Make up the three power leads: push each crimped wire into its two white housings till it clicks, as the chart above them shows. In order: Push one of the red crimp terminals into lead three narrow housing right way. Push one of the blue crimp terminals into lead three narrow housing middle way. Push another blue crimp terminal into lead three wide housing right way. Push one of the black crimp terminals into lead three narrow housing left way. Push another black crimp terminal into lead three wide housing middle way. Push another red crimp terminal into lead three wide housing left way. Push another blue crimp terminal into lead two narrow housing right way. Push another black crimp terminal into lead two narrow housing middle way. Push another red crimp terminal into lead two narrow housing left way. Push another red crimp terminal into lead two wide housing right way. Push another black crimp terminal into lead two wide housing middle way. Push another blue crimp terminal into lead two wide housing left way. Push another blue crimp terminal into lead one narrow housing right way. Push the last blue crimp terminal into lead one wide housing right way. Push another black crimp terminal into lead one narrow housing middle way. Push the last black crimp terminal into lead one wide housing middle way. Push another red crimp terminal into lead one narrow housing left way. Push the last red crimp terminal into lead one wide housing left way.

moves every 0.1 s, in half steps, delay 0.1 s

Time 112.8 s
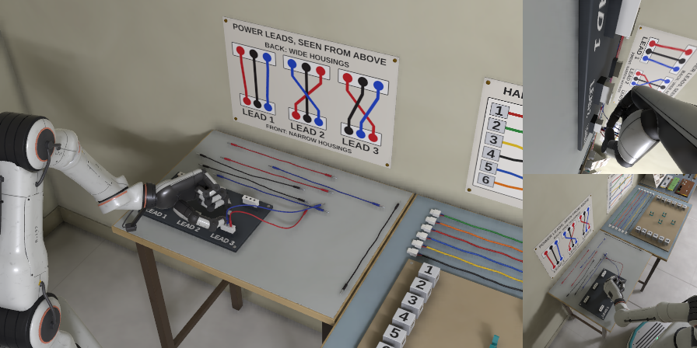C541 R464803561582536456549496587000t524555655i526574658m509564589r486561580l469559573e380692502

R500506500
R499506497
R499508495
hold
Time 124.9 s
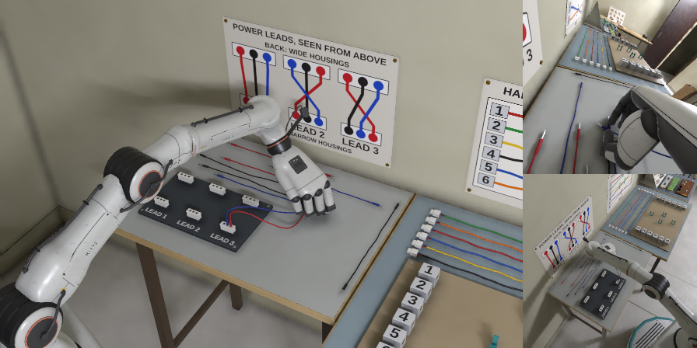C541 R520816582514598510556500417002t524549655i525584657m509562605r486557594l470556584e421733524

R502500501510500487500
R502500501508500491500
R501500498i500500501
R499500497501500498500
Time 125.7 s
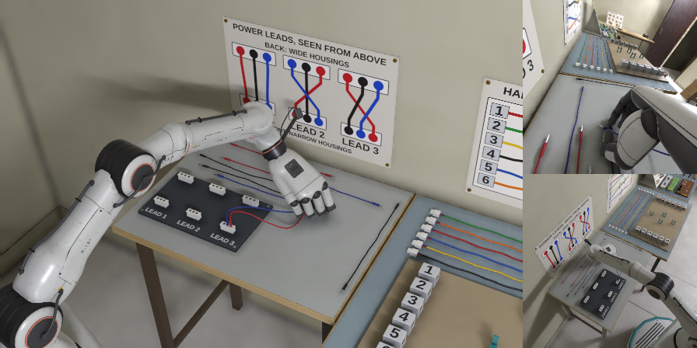C541 R521816583523596516556500417002t524549655i526583656m509562605r486557594l470556584e418727522

Ri499501501
hold
R501502498
hold
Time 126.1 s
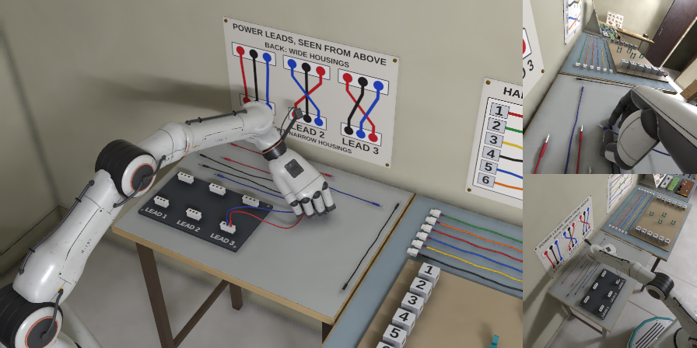C541 R521816583523596516556500417002t524549655i525583656m509562605r486557594l470556584e418727522

Ri499502501
hold
hold
Rt500505500i500496501
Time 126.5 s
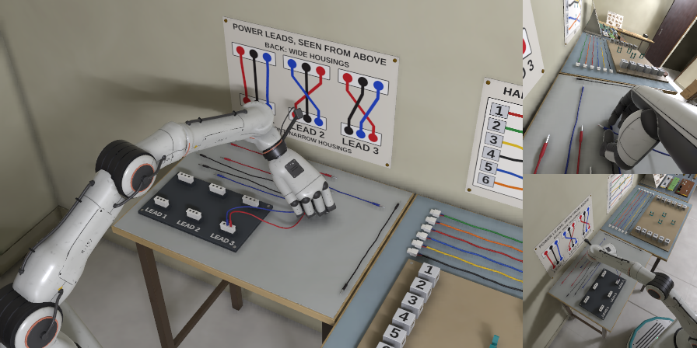C541 R521816583523596516556500417002t524549655i525583656m509562605r486557594l470556584e419727522

R499500497
Rt500505500i501496501
Rt500504500i501495500
Ri501495500
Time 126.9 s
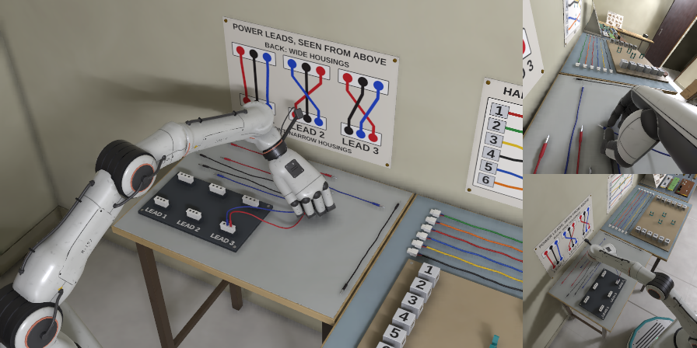C541 R521816583523596516556500417000t524554655i526580657m509561605r486557594l470556584e419727522

Rt500503500i500495500
Rt500501499i500499500
Rt500504497i500497498m500500498r500500497l500500498
Rt501507495i501494496m500499495r500500496l501500496
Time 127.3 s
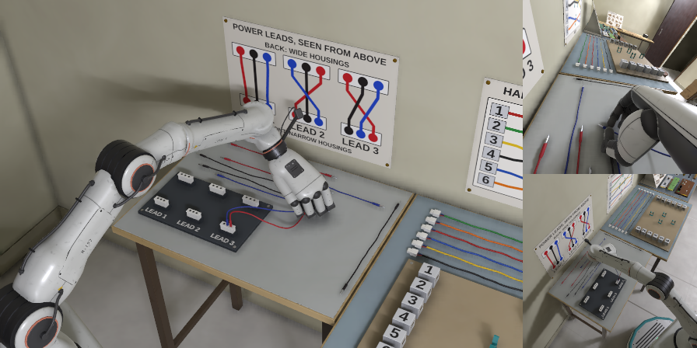C541 R521816583523596516556500417000t524555656i527576657m509561605r486557594l470556584e419727522

Rt501508495r500500496
Rt501509495i501493497m500500495r500500496l501501496
R499496497t501506497i500497499m500500495r500500496l501501496
R499492497t501505497r500500496
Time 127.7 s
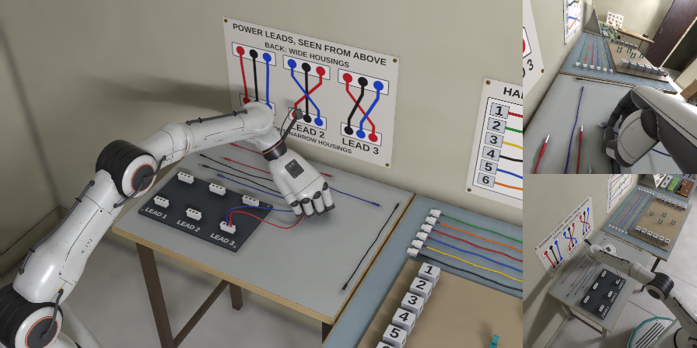C541 R521817583523596516556500417000t524555655i527576656m509561600r486557589l470556580e419727522

R498486499m500500496r500501496l500501497
R500478500t501505498m500500496r499501496l500501497
R501470498m500500496r499501496l500501497
R499468497m500501497r499501497l500501497
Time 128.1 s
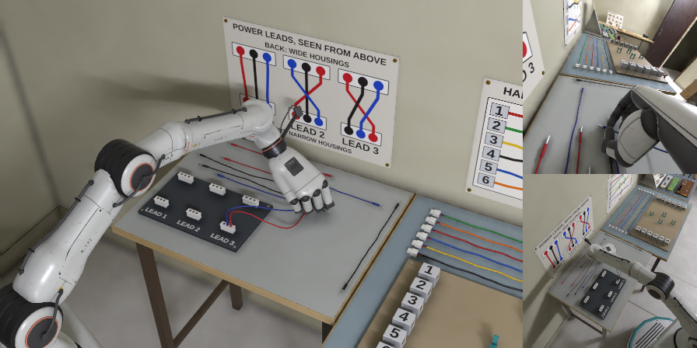C541 R521814583523596516556500417000t524556654i526576657m509561594r486557584l470558576e418726522

R499474497
R499486497m500502498r500502498l500501499
hold
hold
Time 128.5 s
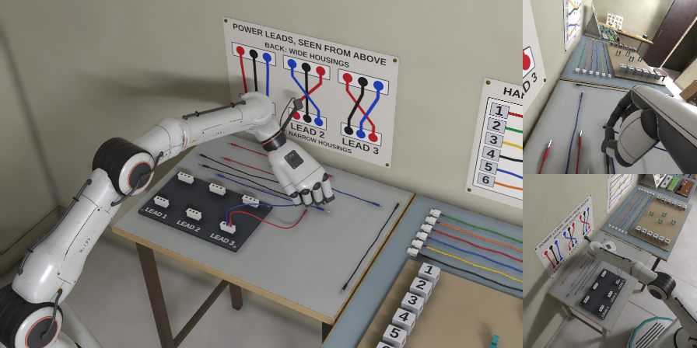C541 R521809583523596516556500417000t524556655i526576657m509562591r486558581l469559573e418725521

R495484497m500501499r499502499
R490468497t501506497i501495497
R484450492t501507497i501494497
R478442489497498501500t501506497
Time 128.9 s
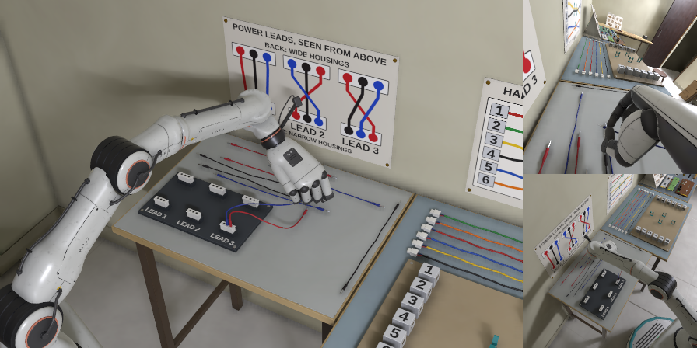C541 R520806583523596516556500417000t524556655i526576657m509564589r485561580l469559573e417723520

R470428487486488501500t501507497
R463420487473476502500t501508496i501492496
R461422491465470504500t501510495i502491495
R462430494459466506500t501511494i502490494
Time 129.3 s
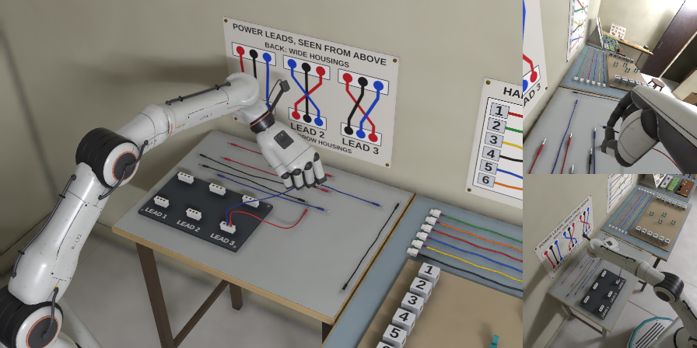C541 R514791580522597508564492423000t524556655i526576657m509564589r485561580l469559573e411715517

R461440495457464505500t502512493i502489493
R461448500456464504500t502514493i502487493
R457454502456464504500
R457460505459464503500
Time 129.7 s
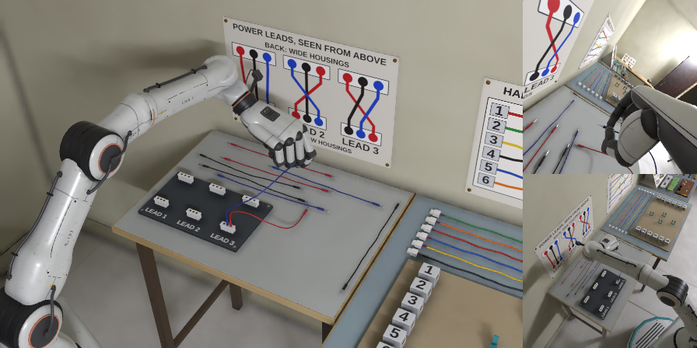C541 R505777578519597483582475449000t524556655i526576656m509564589r485561580l469559573e405710517

R454464507459464503500i503487492
R452468511459466503500
R451474512459466503500
R448478513457464505500
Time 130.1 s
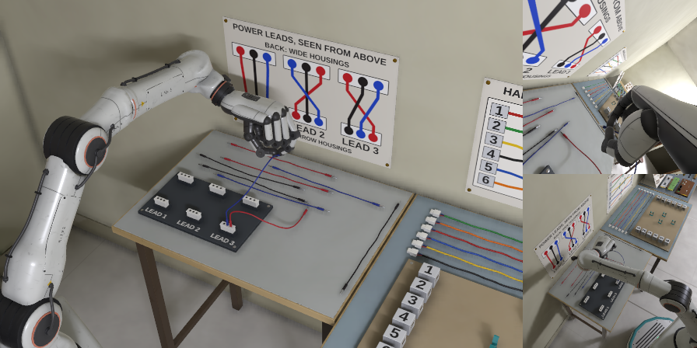C541 R496769579525588459592466483000t524557655i528576657m509564589r485561580l469559573e398706516

R447482515460466504500
R446488517460466504500t501511493i500489493r500501499l500500499
R444502515460464504500t502513493i501488493
R448516513460464504500i501487492
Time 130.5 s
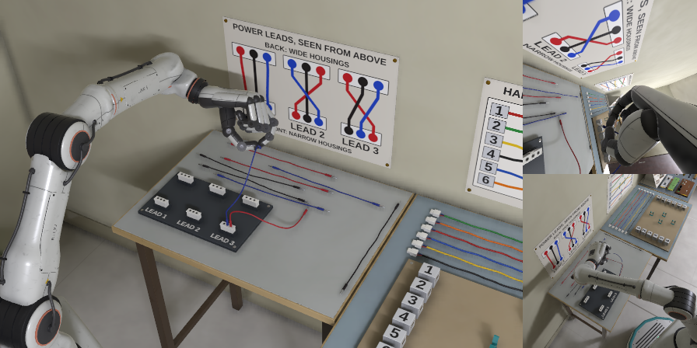C541 R484764582537572442593469520000t524557655i528576657m509564589r485561580l469559572e390702516

R463540511460466504500l501500500
R479560508459466506500
R493578503459466506500
R504584498463466503500
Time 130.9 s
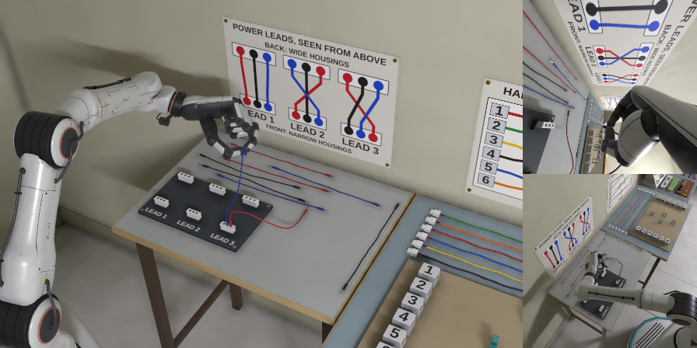C541 R477772585552553433584483552000t524556655i526576657m509564589r486561579l469559572e386701516

R509588493472474504500
R511586490482482503500
R512570488493490503500
R510552487
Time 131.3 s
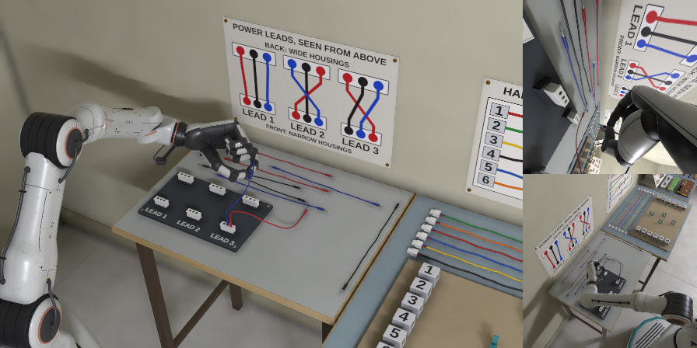C541 R479790584564538434572500570000t524556655i526576657m509564589r486561579l469559572e387704519

R507524492
Rt502512493i502489493
R499498497t502510494i502491494
Rt501506497i501494497m500500499
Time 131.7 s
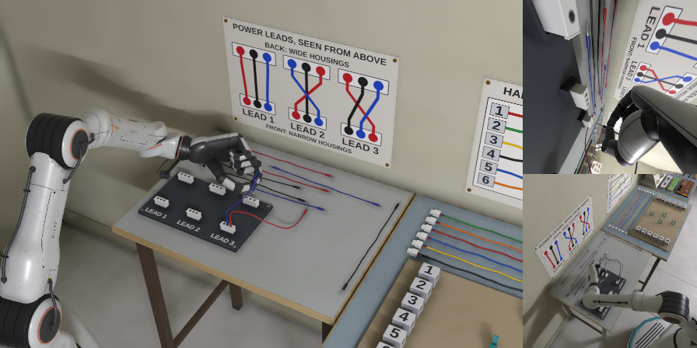C541 R480797583565539435571500571000t524556655i526576657m509564589r486561579l469559572e389706521

Ri501495497
hold
hold
hold
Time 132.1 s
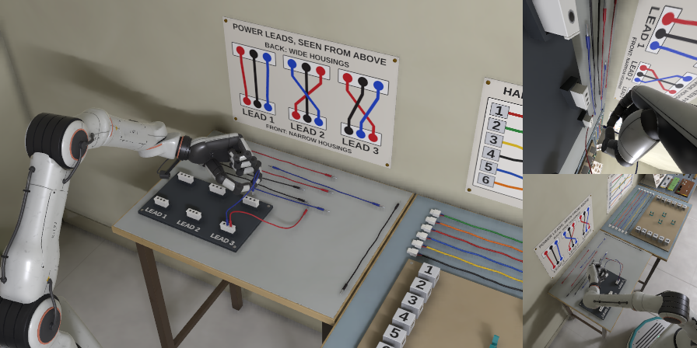C541 R480797583565539435571500571000t524556655i526576657m509564588r486561579l469559572e389706521

hold
R500502496499500497500
R501504491498500496500
R501506491
R501504491
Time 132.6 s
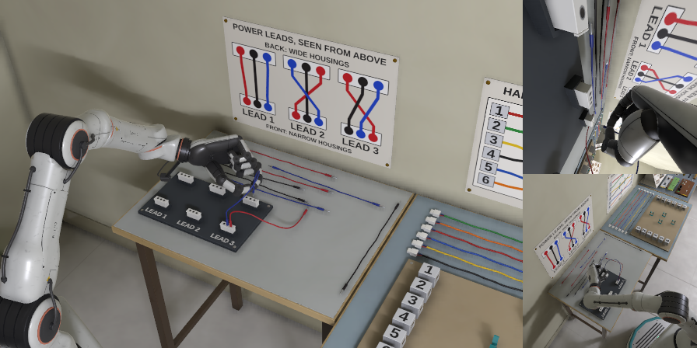C541 R480798582566538435571500571000t524556655i526576657m509564588r486561579l469559572e389706521

R501504494
R500504496
R499504497
R499504497
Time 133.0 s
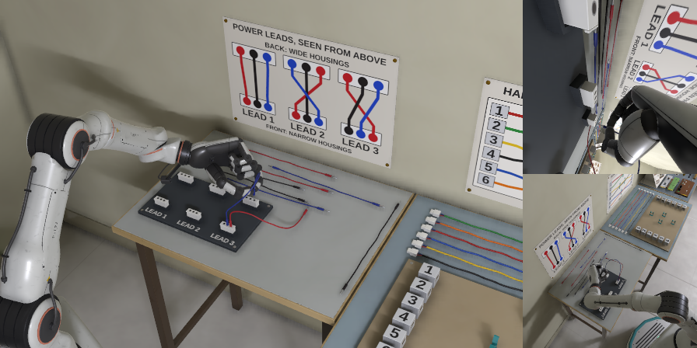C541 R481799581566538435571500571000t524556655i526576657m509564588r486561579l469559572e389707521

R499502497
R499502497
R501502498
R501504498
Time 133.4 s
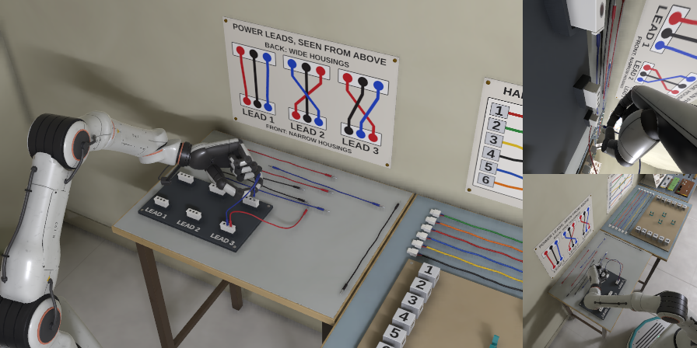C541 R481800581566538434571500571000t524556655i526576657m509564588r486561579l469559572e389707522

R499502497
R498502499
R498502499
R498504499
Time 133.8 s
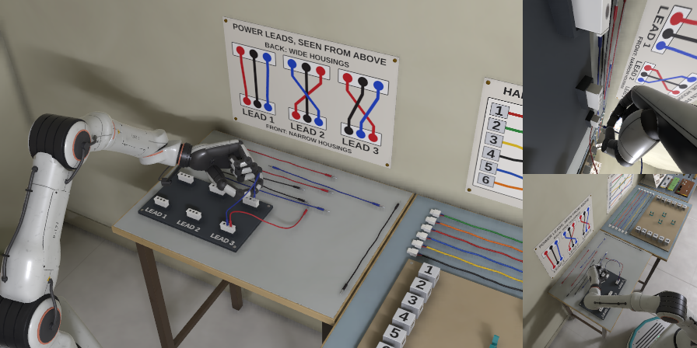C541 R481801582566538435571500571000t524556655i526576657m509564588r486561579l469559572e389708522

Rt502506497i501494496m500500501
R499498497t503508496i502492495
Rt503509495i502491494
Rt502509495i502491495
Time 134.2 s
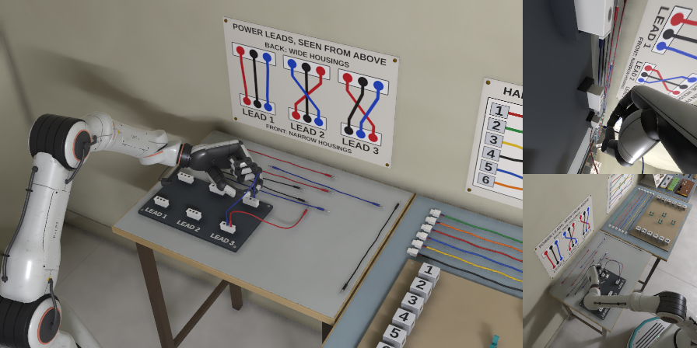C541 R481801582566538435571500571000t524556655i527576657m509564589r486561579l469559572e389708522

hold
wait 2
Rt502508496i501492495
Rt502509495i501491494
R499500497t502510495i502490494
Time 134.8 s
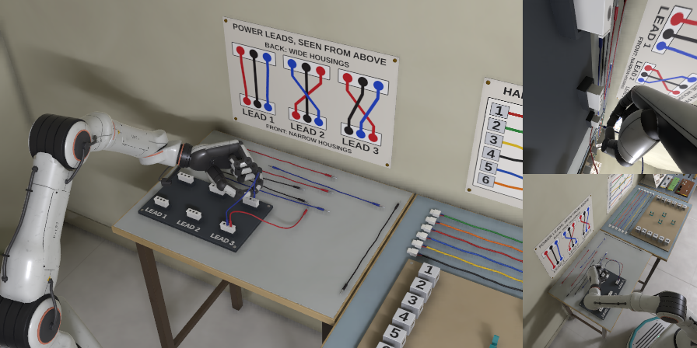C541 R481801582566538435571500571000t524556655i526576656m509564589r486561579l469559572e389708522

hold
Rt502511495
R498502499t502513493i502487492
Rt503516491i503485490
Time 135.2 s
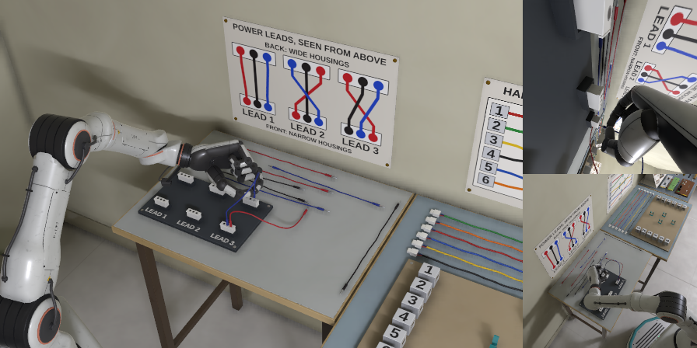C541 R481801582566538435571500571000t524557655i527576657m509564589r486561579l469559572e389708522

R498500499t504518490i504483489
R498500499t504520488i504481487
Rt505522487i505479486
R498500499
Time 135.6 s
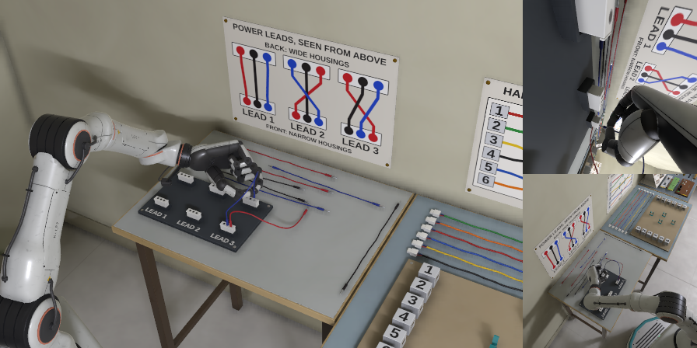C541 R480802582566537434571500571000t524557655i526576657m509564589r486561579l469559572e389708523

hold
hold
R498500499501500498500
R497502501
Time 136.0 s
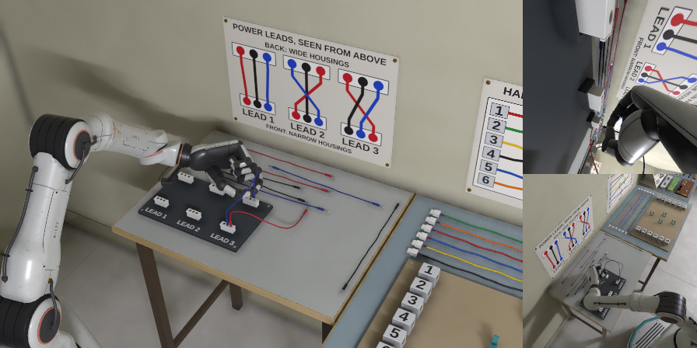C541 R480802582566537434571500571000t524557655i526576657m509564589r486561579l469559572e389708523

R497504501503500499500
R497504498504500498500
R496504495504500498500
R495502497504500498500
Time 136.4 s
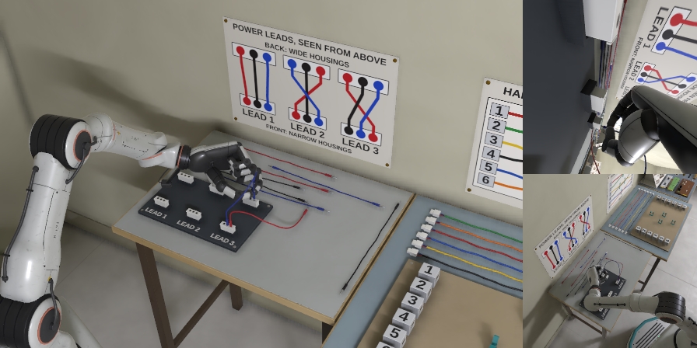C541 R480803582566537435571497571000t524557655i526576657m509564589r486561579l469559572e389709523

R497504498
hold
R498506499
R498506499
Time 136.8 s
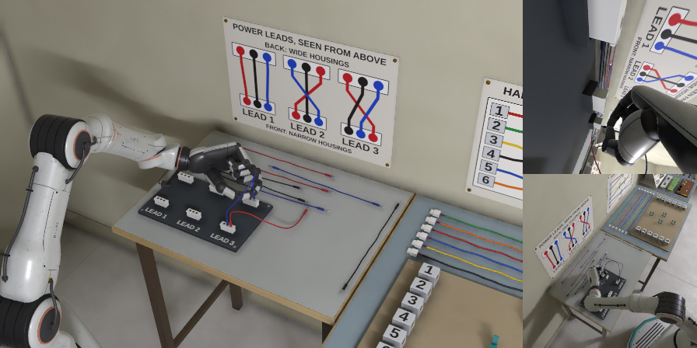C541 R480803582567538435571496570000t524557655i526576657m509564589r486561579l469559572e389709523

R499508497
R496508495
R494508494
R496510495500500500500
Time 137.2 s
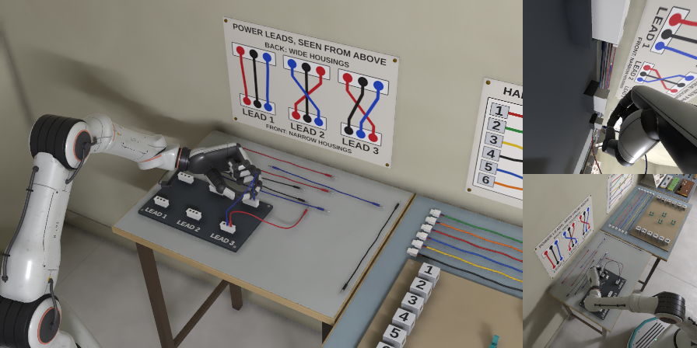C541 R480803582567538436571495571000t523557655i526577657m509564589r486561579l469559572e389709523

hold
R498512496
R499512497
hold
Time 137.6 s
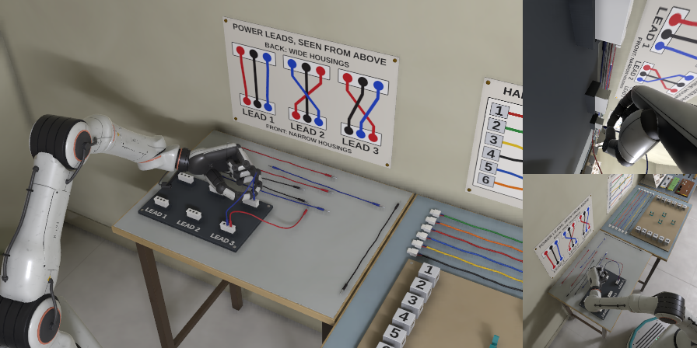C541 R480804582567538436571495570000t523557655i526577657m509564589r486561579l469559572e389709524

R498506499
R498506496
R496506495
R494508494
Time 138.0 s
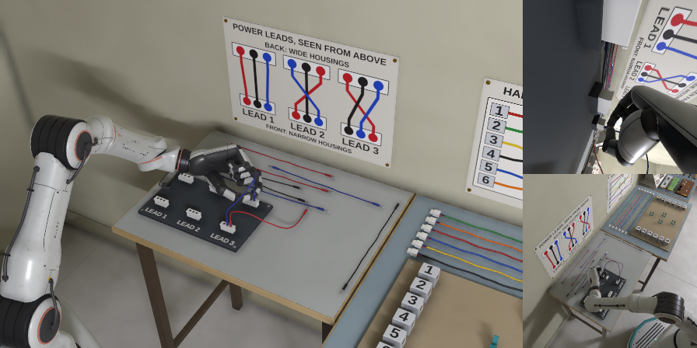C541 R480805582567538436571495570000t523557655i526577657m509564589r486561579l469559572e389710524

R496510495
R498510496
hold
hold
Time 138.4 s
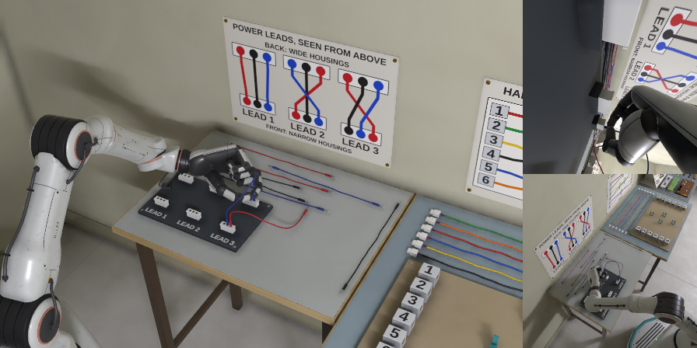C541 R480805582567538436571495570000t523557655i526577657m509564589r486561579l469559572e389709524

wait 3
R498508496t503511494i502488493
Rt500499500i500499500
R498506496i500501500
R498504496500500500500t501498500i500502500
R500496496t500497500i500502499
Rt500497500i500503500
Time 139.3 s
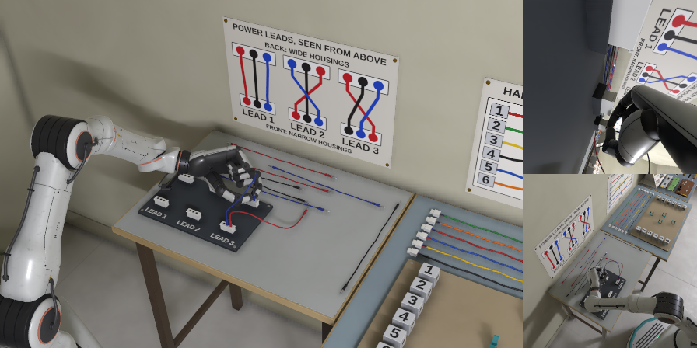C541 R480806582567538436571495570000t523556655i526578657m509564589r486561579l469559572e389710524

R499494497t501492500i499508500m500498506r500498505l501498505
R498496499i499506500m500499508l500498504
R497494501m500500508r500497509l501497508
R495492504t501499500m499500509r500499506l501499504
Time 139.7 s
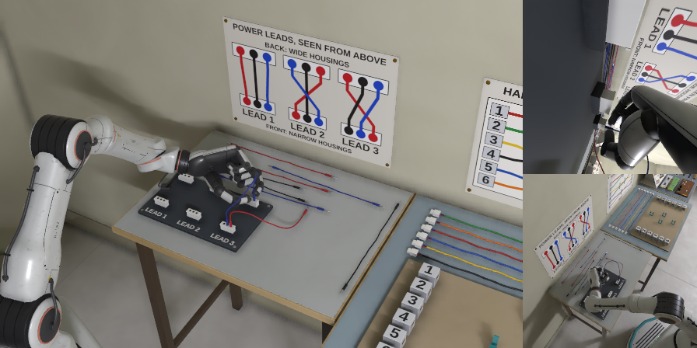C541 R480805582567538436571495570003t523549655i525585657m509562594r486560583l469558575e389709524

R487482511r500500505
R480470518501500503500m500499505r500500503l501500502
R476452525511498513500m500500503r500500503
R475438530520494526500r500500503l500500502
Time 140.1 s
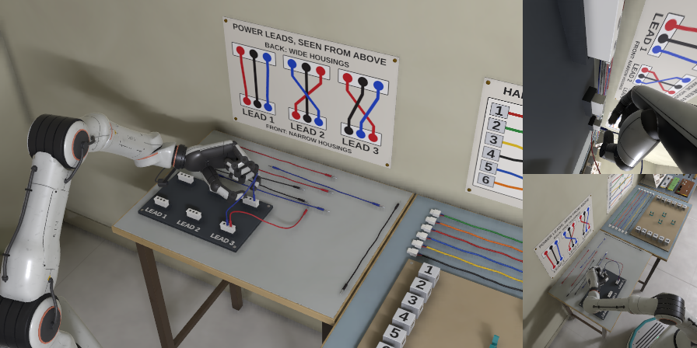C541 R477802584566538436571496571005t524548655i525586657m509562603r486558590l469556580e388709524

R480432525527492537500r500499502l500500503
R484436523531492542500m500500501r500499502
R486444527534490544500
R483458532535490547500
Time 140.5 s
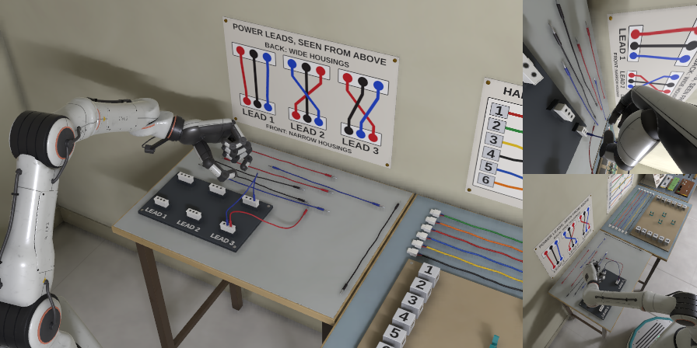C541 R472790591557563448568500574004t524548655i525586657m509562605r486558593l469556584e385698511

R482470538535490547500
R482480543535490547500
R481490540534492544500
R482494538534492541500
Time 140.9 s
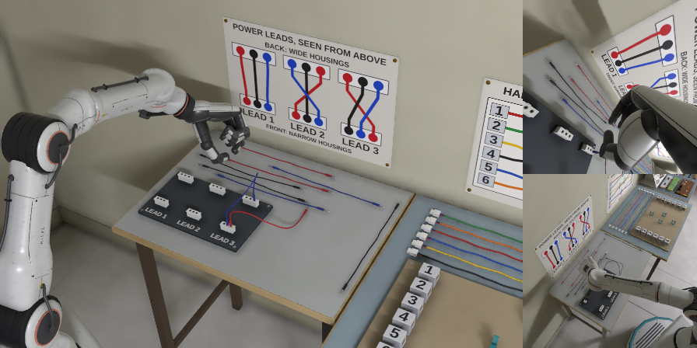C541 R466785601534589470561504579004t524548655i525586657m509561605r486557594l469556584e386693502

R482498538532492540500
R484502539530492539500
R483510541529494538500
R478520545530494536500
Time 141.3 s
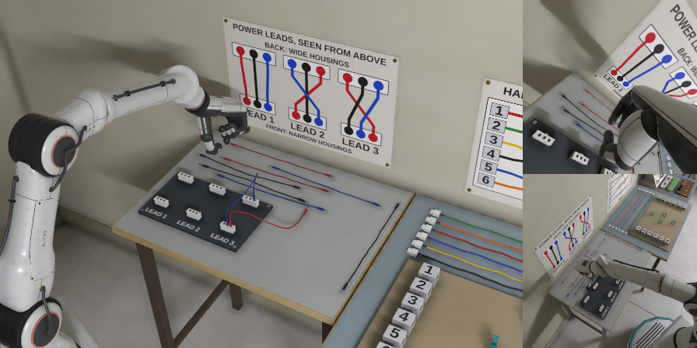C541 R460785612507599491555504584004t524548655i525586657m509561605r486557594l469556584e391693501

R477530547528494535500
R480540542521496527500
R485546533
R489534519507500504500
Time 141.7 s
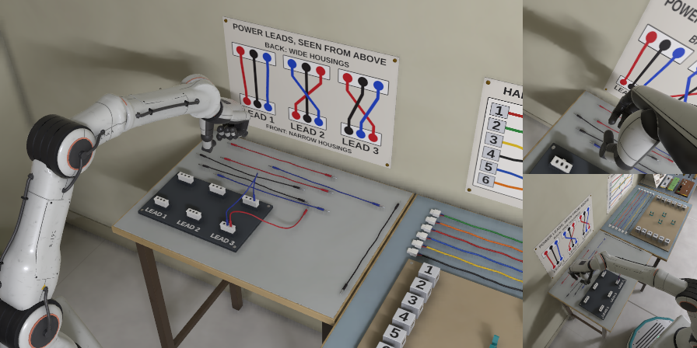C541 R454792623483598508550502586004t524548655i525586657m509561605r486557594l469556584e397698505

R495514504
hold
hold
hold
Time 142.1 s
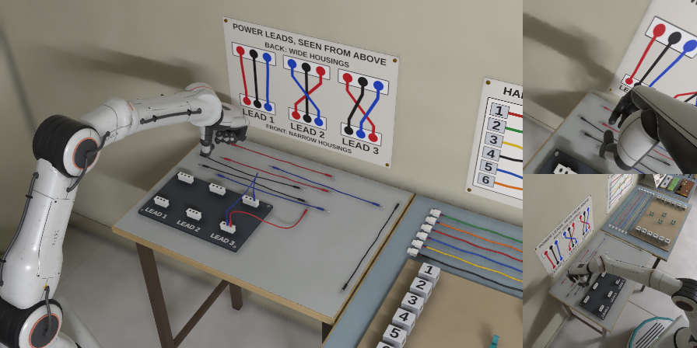C541 R453796626482598510550500586004t524548655i525586657m509561605r486557594l469556584e398699507

hold
hold
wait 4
R491520504503488507500
R480540509505476515500
